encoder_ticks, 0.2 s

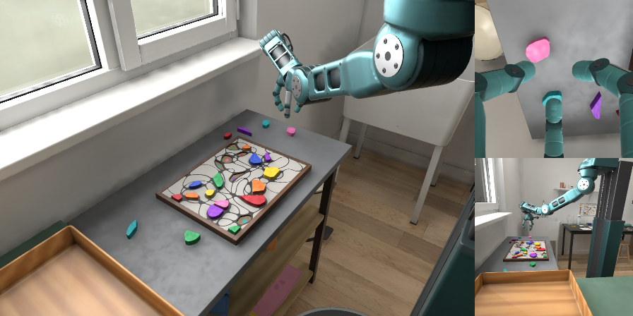R joints 36 53 49 -40 -101 -97, 491 -380 884, 0 1 -100, 60 80 1, 42, tips 0 -30 152, 26 15 152, -25 15 152. Torso joints 634. Base. Camera -17 576 1447, 49 -65 -58, -80 -60 -1
2453,2656,2604,1588,903,941,42,0,-30,152,26,15,152,-25,15,152,634,0,0,2048

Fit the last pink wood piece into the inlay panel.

2474,2682,2547,1588,936,955,42,0,-29,152,25,14,152,-25,15,152,634,0,0,2048
